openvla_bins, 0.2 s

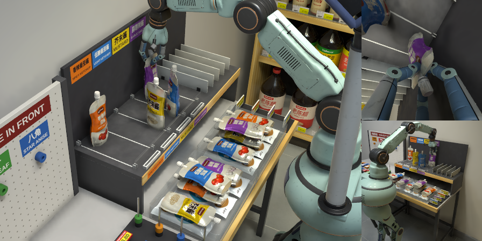R -110 -221 1786, -19 73 66, -83 -48 29, 2, tips 0 -10 148, 7 6 147, -6 6 145. Base. Camera 1214, 4 -80 -60

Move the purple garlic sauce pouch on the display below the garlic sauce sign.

128 130 129 128 128 128 0 128 123 129 133 131 130 123 131 130 128 128 128
